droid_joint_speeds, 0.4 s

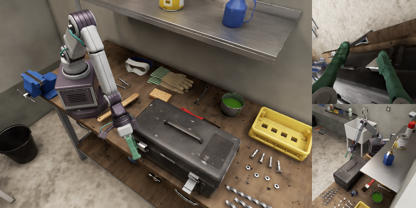R joints 62 41 118 0 -10 -67, 229 -428 1053, 24 -45 -86, -3 88 -47, 56. Camera 236 -860 1750, 11 68 -73, 99 -16 0

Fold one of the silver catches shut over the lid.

[-0.06, -0.02, 0.00, 0.17, 0.02, -0.12, 0.44]
